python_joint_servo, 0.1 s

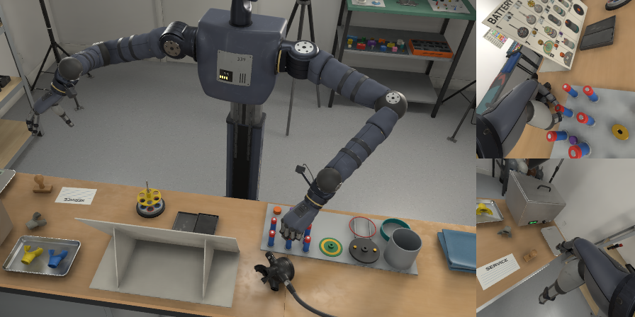R joints -7 71 21 114 44 -93 60, 440 -541 234, 0 0 -100, 65 -76 0, 96, tips 15 -12 123, 21 106 124, 4 106 125, -13 107 122, -28 104 102. L joints 78 68 -103 99 89 -30 -12, 526 304 73, 0 0 -100, -76 65 0, 3, tips 15 -34 124, 15 -62 125, 6 -44 70, -10 -40 62, -21 -39 56. Torso joints 830. Base. Camera 1375 335 1112, -73 -18 -66, -26 96 3
right.servo_j([-0.124, 1.234, 0.374, 1.998, 0.760, -1.625, 1.049])
right.gripper.move(0.096)
right.move_thumb(0.015, -0.012, 0.123)
right.move_index(0.021, 0.106, 0.124)
right.move_middle(0.004, 0.106, 0.125)
right.move_ring(-0.013, 0.107, 0.122)
right.move_little(-0.028, 0.104, 0.102)
left.servo_j([1.354, 1.181, -1.800, 1.724, 1.550, -0.524, -0.214])
left.gripper.move(0.003)
left.move_thumb(0.015, -0.034, 0.124)
left.move_index(0.015, -0.062, 0.125)
left.move_middle(0.006, -0.044, 0.070)
left.move_ring(-0.010, -0.040, 0.062)
left.move_little(-0.021, -0.039, 0.056)
torso.move(0.830)
base.move(0.000, 0.000, 0.000)

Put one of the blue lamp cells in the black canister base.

right.servo_j([-0.126, 1.232, 0.378, 1.999, 0.759, -1.626, 1.047])
left.servo_j([1.385, 1.202, -1.780, 1.757, 1.552, -0.571, -0.199])
left.gripper.move(0.000)
left.move_thumb(0.017, -0.050, 0.119)
left.move_index(0.018, -0.047, 0.120)
left.move_middle(0.006, -0.044, 0.067)
left.move_ring(-0.010, -0.040, 0.060)
left.move_little(-0.021, -0.040, 0.055)
base.move(0.000, 0.000, 0.001)
